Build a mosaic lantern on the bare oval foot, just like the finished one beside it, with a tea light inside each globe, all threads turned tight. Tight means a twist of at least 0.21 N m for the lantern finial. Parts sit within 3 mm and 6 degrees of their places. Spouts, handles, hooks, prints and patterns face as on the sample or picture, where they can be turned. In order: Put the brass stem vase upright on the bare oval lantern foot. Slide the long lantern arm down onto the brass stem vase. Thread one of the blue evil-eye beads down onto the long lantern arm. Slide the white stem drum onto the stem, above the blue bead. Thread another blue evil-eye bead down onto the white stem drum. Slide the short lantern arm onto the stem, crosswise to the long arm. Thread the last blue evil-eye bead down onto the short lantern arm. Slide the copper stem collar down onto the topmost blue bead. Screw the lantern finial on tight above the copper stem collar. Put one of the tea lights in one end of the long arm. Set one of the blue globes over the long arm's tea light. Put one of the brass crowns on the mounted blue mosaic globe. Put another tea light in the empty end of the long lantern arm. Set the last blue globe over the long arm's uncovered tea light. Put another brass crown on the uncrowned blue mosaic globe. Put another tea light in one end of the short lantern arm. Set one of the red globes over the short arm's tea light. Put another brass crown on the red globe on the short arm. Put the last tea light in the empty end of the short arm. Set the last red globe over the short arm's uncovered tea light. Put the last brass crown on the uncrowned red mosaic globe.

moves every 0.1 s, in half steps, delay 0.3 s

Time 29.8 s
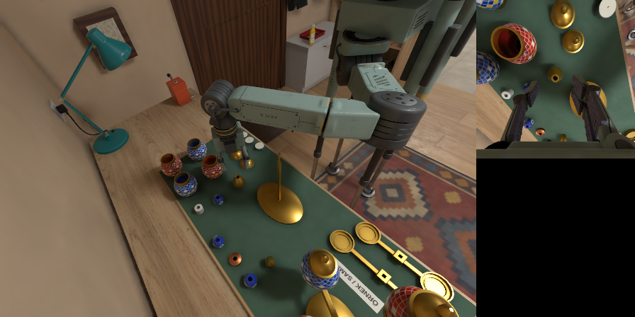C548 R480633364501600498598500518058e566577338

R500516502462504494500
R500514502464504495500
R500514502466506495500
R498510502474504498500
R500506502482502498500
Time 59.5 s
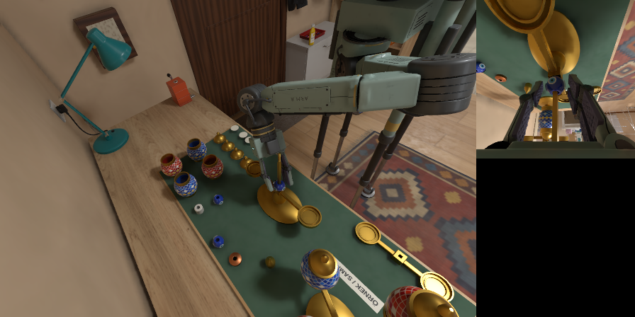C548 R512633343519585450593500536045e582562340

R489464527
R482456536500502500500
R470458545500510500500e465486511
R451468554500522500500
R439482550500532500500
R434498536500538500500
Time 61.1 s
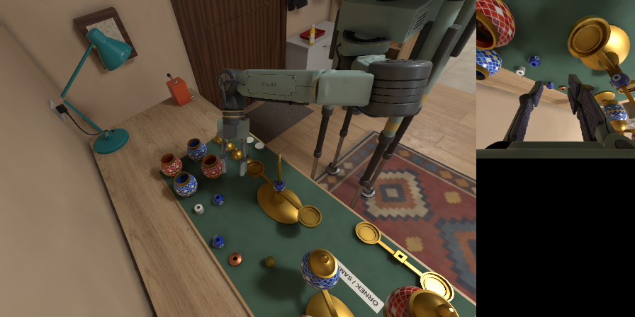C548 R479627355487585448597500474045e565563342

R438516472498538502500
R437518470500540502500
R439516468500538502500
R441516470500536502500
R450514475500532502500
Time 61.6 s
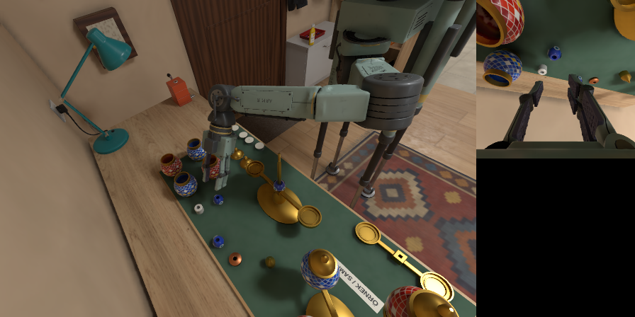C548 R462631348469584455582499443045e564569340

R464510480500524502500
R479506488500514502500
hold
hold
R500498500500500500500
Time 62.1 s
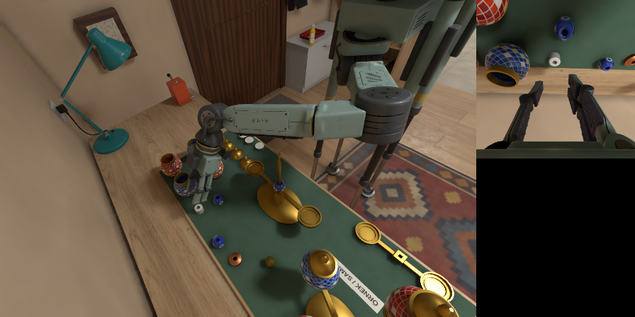C548 R449635341458584466562500421045e562576339

hold
R500500500
Re500492502
Re499464510
Re496438520
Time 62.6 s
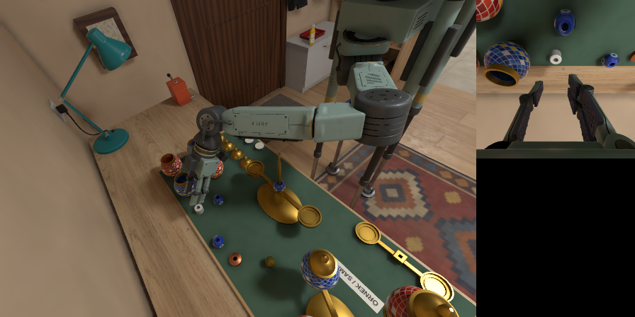C548 R447635341456584467560500420045e562576339

Re493426527
Re491432529
Re489436533
Re487438535
Re489448531
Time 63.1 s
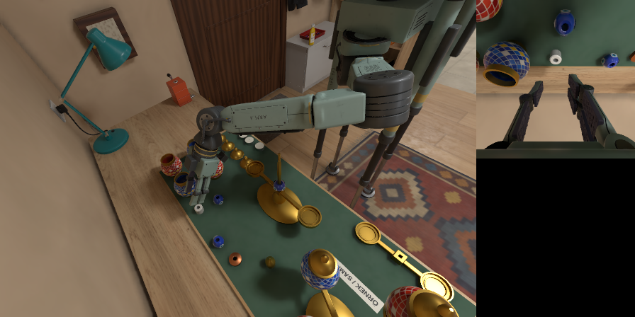C548 R447636341456584467560500420045e561566342

hold
hold
hold
hold
R500514500500500500496e499518490
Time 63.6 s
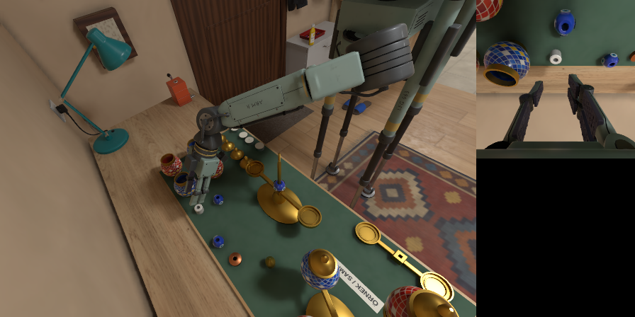C548 R447635341456584467560500420045e558552350

R498530498e500538480
R498542498e501554472
R500542498e501558472
R500542500e500558474
R500544500e500556478
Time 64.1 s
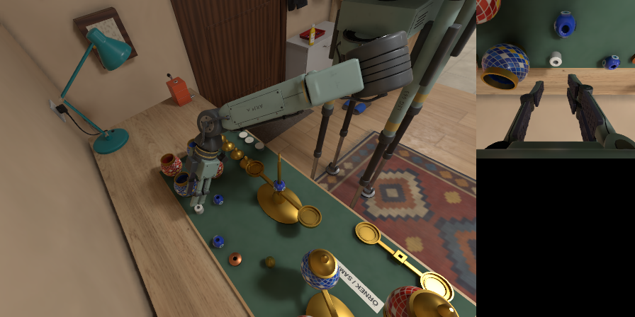C548 R447638341456584468560500420041e558556348

R500544502e497544486
R500540502
R500532500
R500524500
R500514500
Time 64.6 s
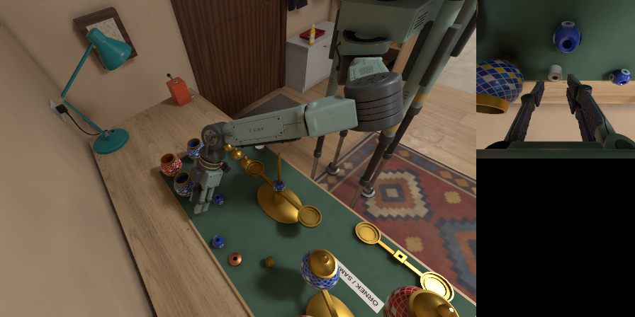C548 R447650341456584468560500420041e558570342

hold
hold
hold
R500500500500500500479
hold
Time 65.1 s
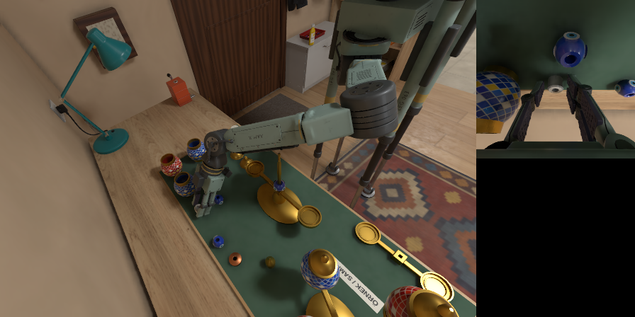C548 R447655341456584467560500420041e557573341

hold
hold
hold
hold
R500500500500500500492
hold
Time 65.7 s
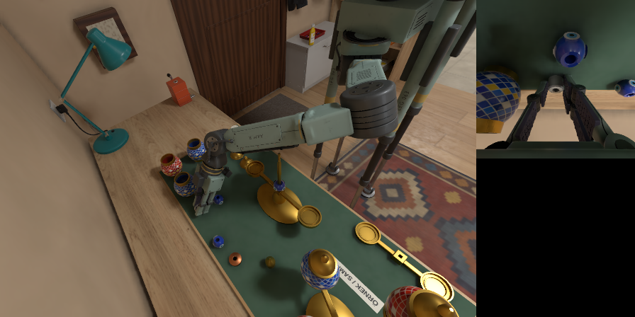C548 R447655341456584467560500420027e557573341

R502490498
R506470499
R518446500
R536426503e549480491
R550414503e566498482
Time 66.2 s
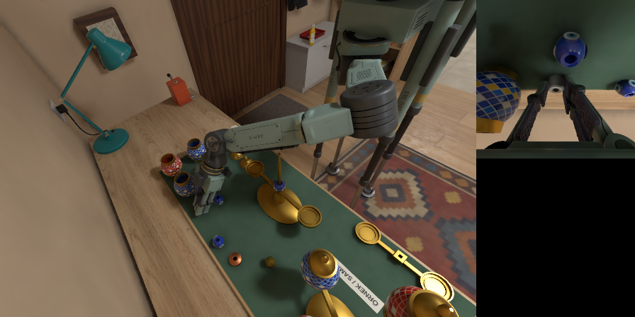C548 R447654341456584467560500420026e557573341

R560410502e574498483
R564408500e573494489
R564406500e571492493
R564412502e565500494
R566414502e565502496
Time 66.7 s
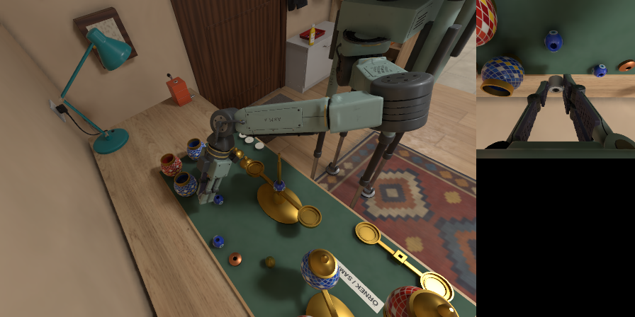C548 R457636341456584467560500420026e570569339

R572414501e568492503
R576418501
R580422502
R586426502
R588434502
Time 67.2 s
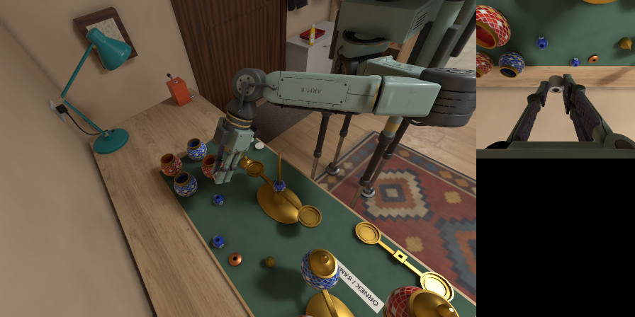C548 R475612342456584467560500420026e589567338

R592442501
R596452501500498498500
R596464503
R580482502
R550506501
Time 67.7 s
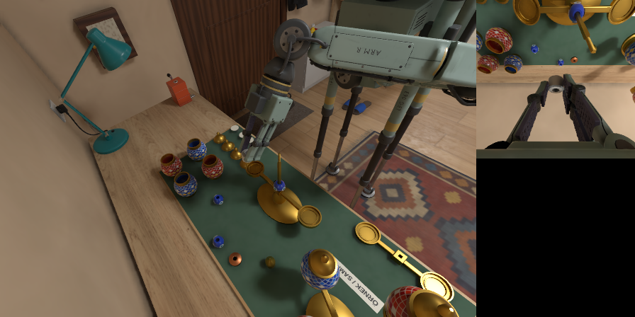C548 R497594342456584467560500420026e610562343

R524516500
R508512501
hold
hold
R500510500
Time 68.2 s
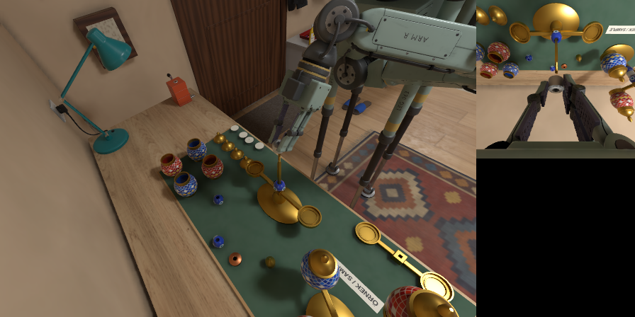C548 R514591343457584467560500420026e626566348

R500522500
R500530500
R500532500
R500532500
R500532500
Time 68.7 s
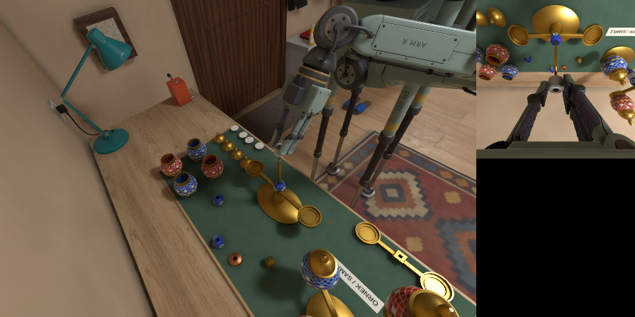C548 R514594343457584467560500420026e626567348

R500532500
R502536500
R502548500
R500560500
R500566500
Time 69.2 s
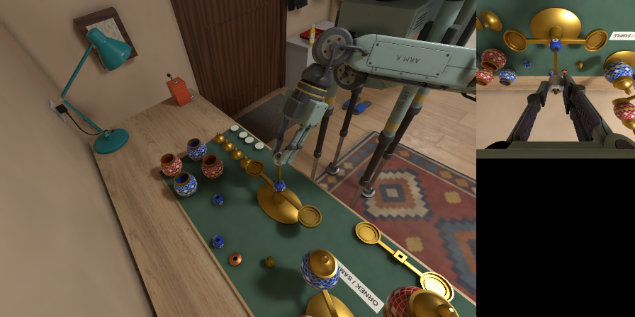C548 R514602343457584467560500420026e627571347

R500566500
R500562500
R500554500
R502536500
R502522500
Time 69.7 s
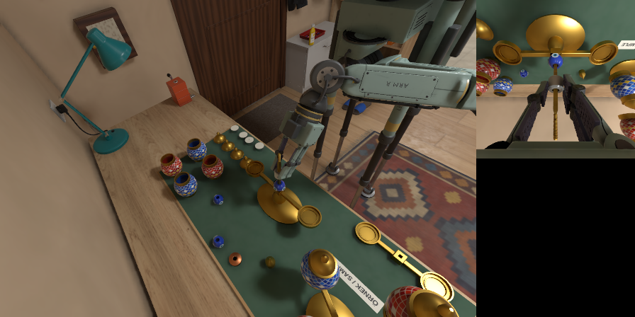C548 R514618343457584467560500420026e629578346

hold
R500504500
hold
hold
R500500500500500500521
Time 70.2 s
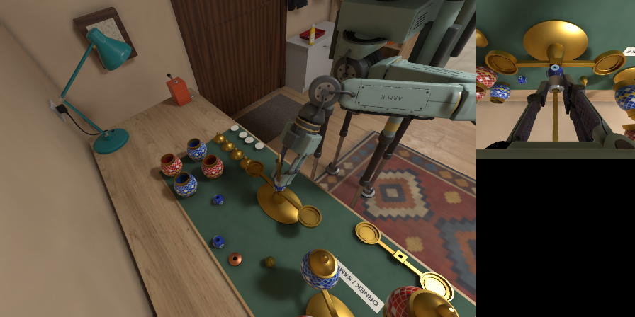C548 R515625343457584467560500420026e629582345

hold
hold
hold
hold
hold
R504492504
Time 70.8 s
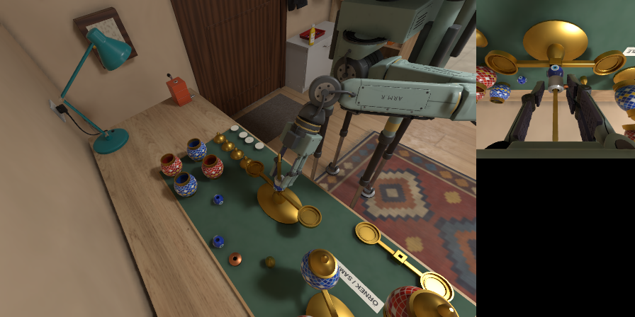C548 R515626343457584467560500420044e629582345

R513480511
R522466518500498500500
R528452521502496500500
R524440520502488498500
R510428517505476494500
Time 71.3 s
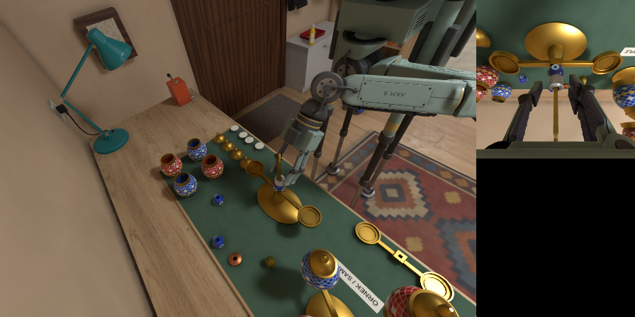C548 R516623344457584467561500420047e630581346

R497426514507466493500
R485428509507462493500e434424494
R482438504507462495500e425456483
R478442500509462495500e425462485
R476450498509462495500e427464489
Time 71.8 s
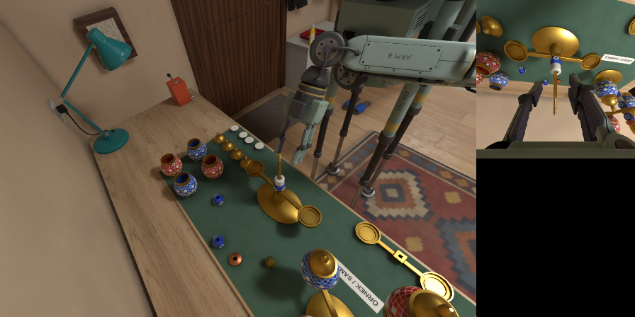C548 R519606349466586462575500434047e628567349

R474454498507464495500e425472489
R472466499506464497500e430472495
R470474499508462497500e435464504
R470482499508462497500
R468488497508462499500e439474506
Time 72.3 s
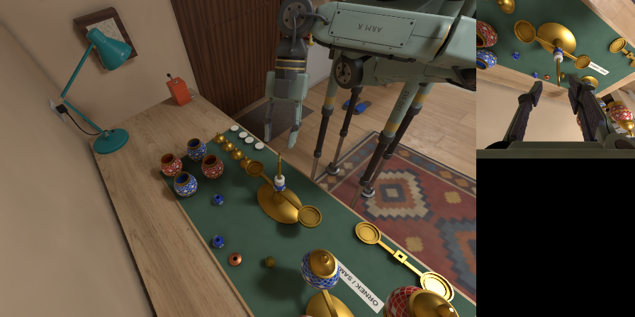C548 R513592349484590460593500462047e609557345

R466496497508462501500e434502492
R464504499510462501500e435510490
R462510498510464499500e440502498
R462512498508464501500e445494505
R460516500508464503500
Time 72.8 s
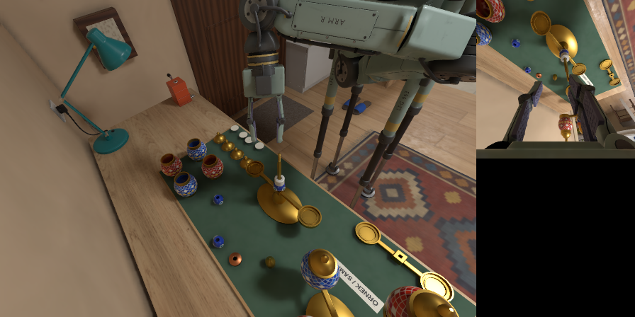C548 R505589348498594465600500496047e592551346

R458520500508462503500
R458526498508464503500
R458528498508464505500
R456532500508462505500
R456534500508462505500
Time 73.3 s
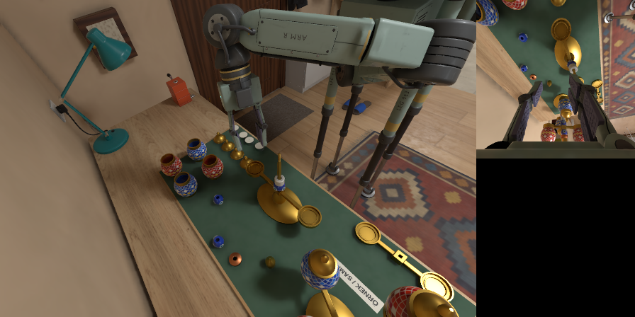C548 R495593348509596474596500530047e578551346

R456536500508464505500
R458540498507464507500
R456542498507464509500
R456546498507462509500
R458548500505462507500
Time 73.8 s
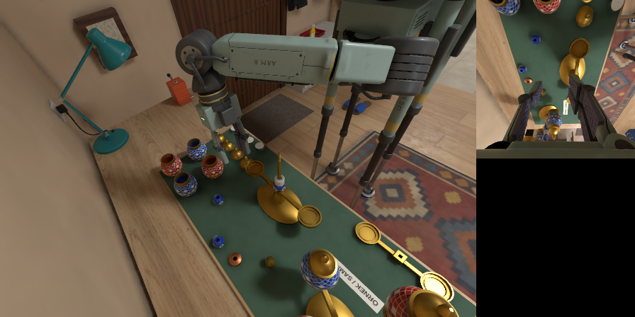C548 R484601348512598484582499557047e565555346

R458552500505464507500
R460554498505464509500
R462562498505462511500
R464570499503462510500
R466578499503464508500
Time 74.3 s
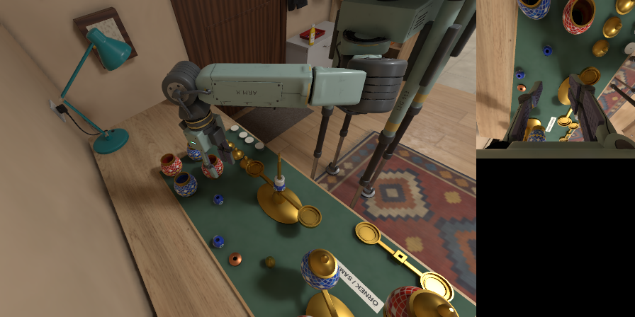C548 R472614348510599494556499583047e556562346

R470588499503466508500
R478594500501468508500
R488586501501474508500
R494564499499484506500
R498540500500492504500
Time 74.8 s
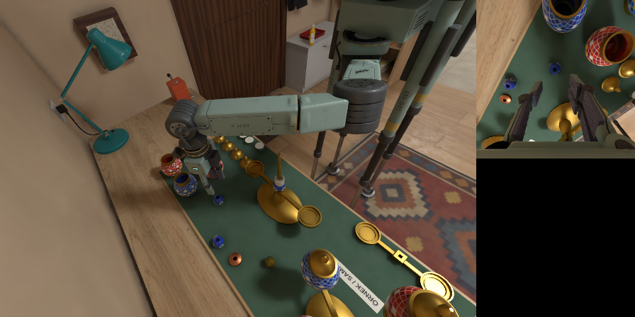C548 R463635347503600500525499597047e552572344

R500516500
hold
hold
hold
Re498488504
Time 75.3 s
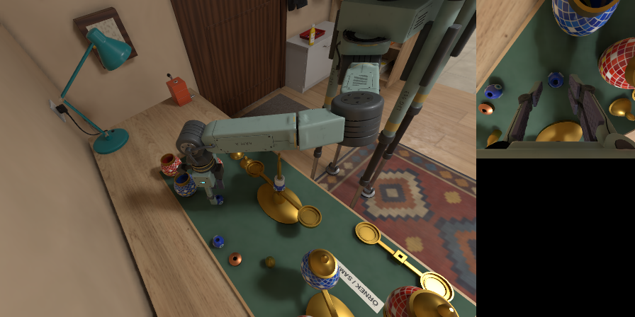C548 R462647347500600500515500599047e552579342

Re495468510
Re495456514
Re494454516
hold
hold
hold
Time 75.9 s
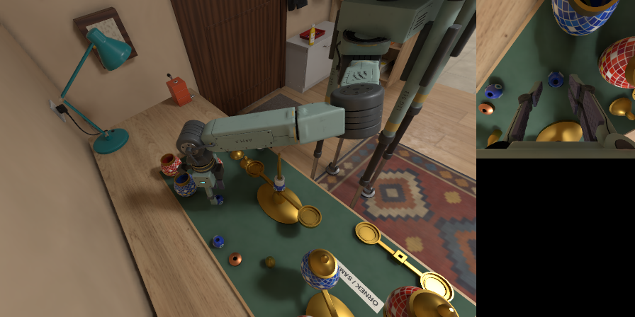C548 R462647347500600500515500599047e552573343

R500512500
R500526500
R498534500
R498534500
R500528500
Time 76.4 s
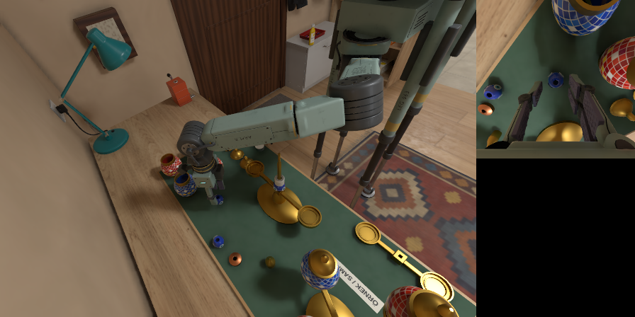C548 R462648347500600500515500599047e551570344

R500520500
R500510500
hold
hold
R500500500500500500478
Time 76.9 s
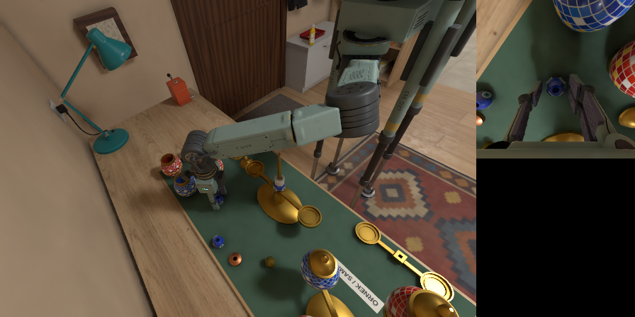C548 R462655347500600500515500599047e550574344

hold
hold
hold
hold
hold
R500496500
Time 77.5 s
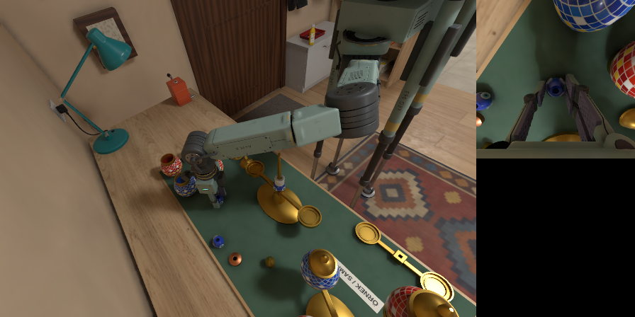C548 R462656347500600500515500599032e550574344

R502480500
R504456500
R514428499e520456506
R526408497e534456501
R539396496e547480488
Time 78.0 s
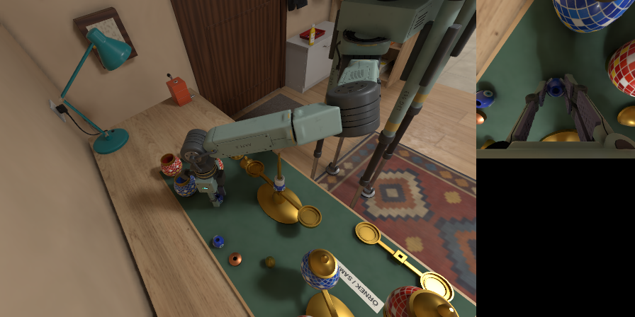C548 R462653347500600500515500599031e550574344

R547398494e552496483
R551400493502498498500e552500483
R557400493e551486491
R561404494
R563406492
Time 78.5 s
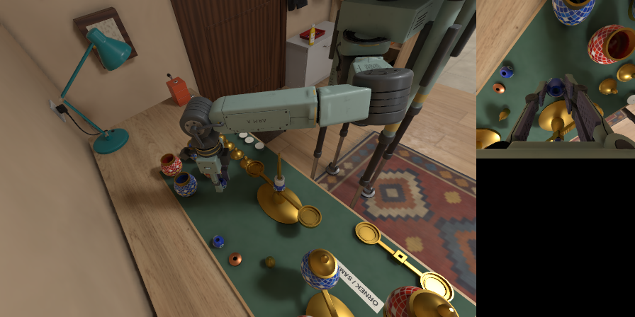C548 R471629346499600500515500599031e560567342

R567410492
R573412491
R581422490
R589430490500498498500
R593446489
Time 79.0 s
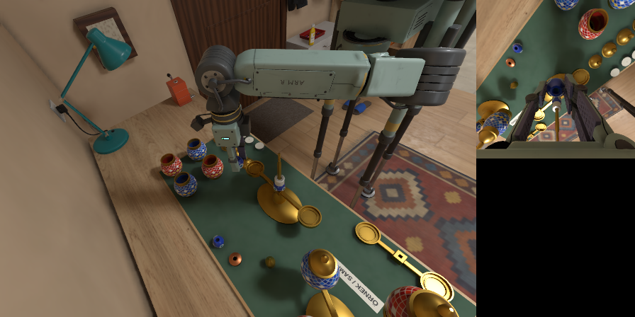C548 R485606345499600500514500599031e575559342

R589462490
R567490492
R539514496
R516520498
hold
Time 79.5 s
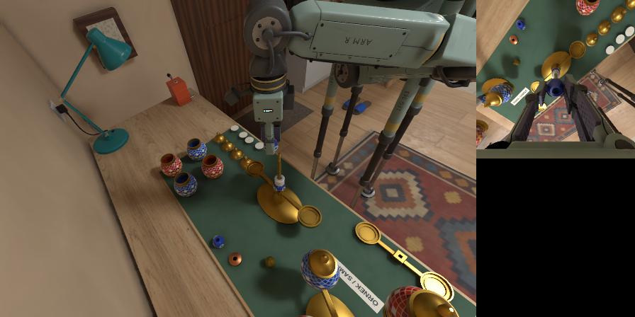C548 R510589342499600500513500599031e595552345

hold
hold
R500510498
R500522498
R500530498
R500532498
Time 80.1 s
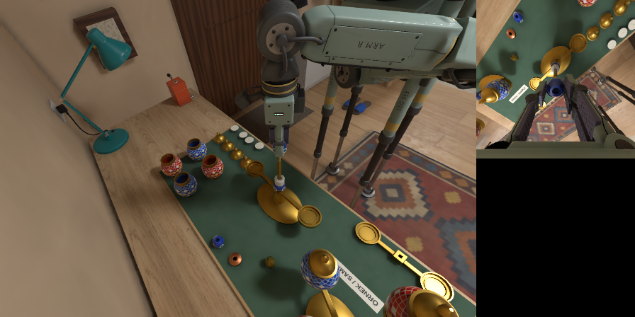C548 R513592342500600500513500599031e600553345

R500532500
R500534500
R500534500
R500538500
R500550502
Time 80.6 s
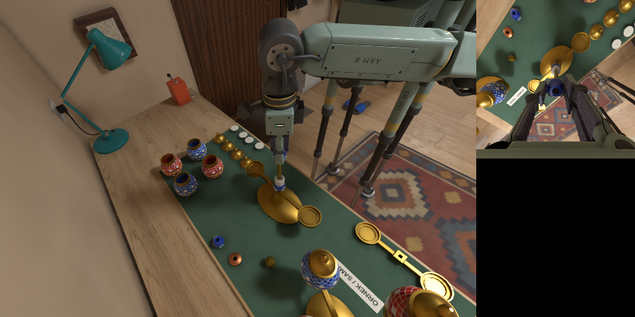C548 R513599341500600500513500599031e601557344

R500560500
R500560500
R500554500
R500538500
R500524500
